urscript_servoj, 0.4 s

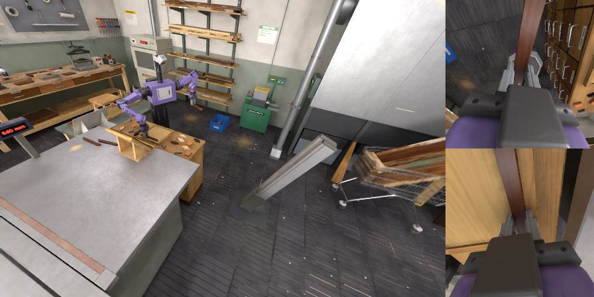R joints 61 76 113 90 51 102 140, 490 -475 45, 0 0 -100, 36 -93 0, 24. L joints 139 32 50 97 -23 -94 74, 502 158 251, 0 0 -100, 0 -100 0, 24. Torso joints 740. Base. Camera 2006 -979 1115, -49 59 -64, 71 69 10
servoj([1.0569, 1.3270, 1.9777, 1.5732, 0.8938, 1.7862, 2.4426]) # right
rq_move(189) # right
servoj([2.4247, 0.5545, 0.8670, 1.6873, -0.3929, -1.6459, 1.2982]) # left
rq_move(189) # left
set_torso([0.740])
set_base([0.000, 0.000, 0.0000])

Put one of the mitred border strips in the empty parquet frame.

servoj([1.0536, 1.3268, 1.9765, 1.5720, 0.8962, 1.7783, 2.4458]) # right
rq_move(161) # right
rq_move(217) # left
